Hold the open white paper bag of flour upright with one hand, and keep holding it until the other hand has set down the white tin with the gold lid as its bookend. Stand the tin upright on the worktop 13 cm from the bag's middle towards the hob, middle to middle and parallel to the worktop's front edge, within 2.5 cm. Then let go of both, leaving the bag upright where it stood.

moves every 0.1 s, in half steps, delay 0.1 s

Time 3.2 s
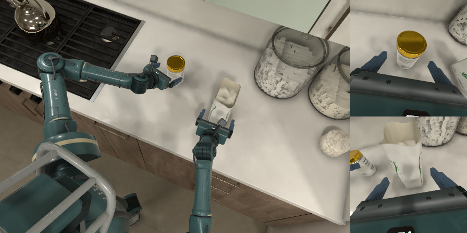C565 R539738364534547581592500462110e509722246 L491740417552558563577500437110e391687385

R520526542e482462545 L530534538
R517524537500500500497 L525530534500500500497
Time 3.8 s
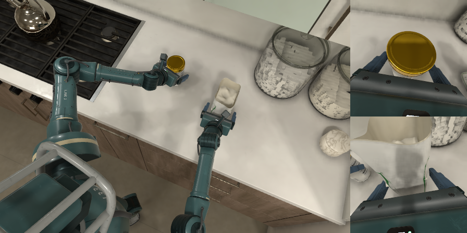C565 R543745375534547582592500462104e503713258 L499749427551558564577501437104e400694387

hold
R502500499500500500497 L499500498500500500497
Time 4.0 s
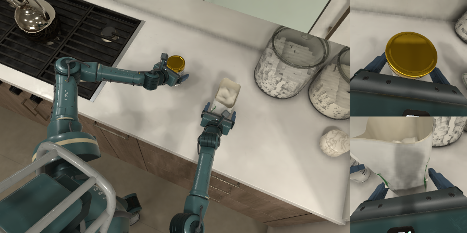C565 R544745375534547582592500462101e503712259 L500749427551558564577501437101e400694387

hold
R500500500500500500497 L500500500500500500497
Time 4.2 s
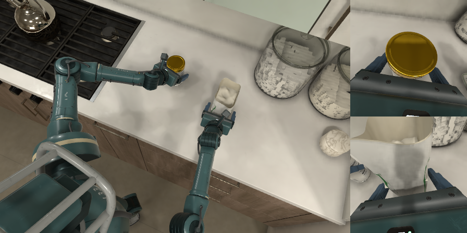C565 R544745375534547582592500462098e503712259 L499749427551558564577501437098e400694387

hold
R500500500500500500497 L500500500500500500497
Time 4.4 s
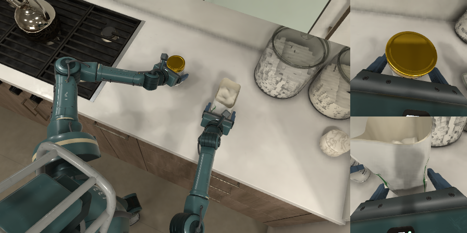C565 R544745375534547582592500462095e503712259 L499749427551558564577501437095e400694387

hold
R500500500500500500497 L500500500500500500497
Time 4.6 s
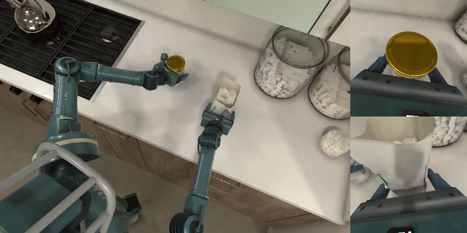C565 R544745375534547582592500462092e503712259 L499749427551558564577501437092e400694387

hold
R500500500500500500497 L500500500500500500497
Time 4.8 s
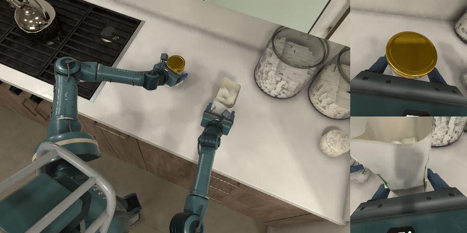C565 R544745375534547582592500462089e503712259 L499749427551558564577501437089e400694387

hold
R500500500500500500497 L500500500500500500497
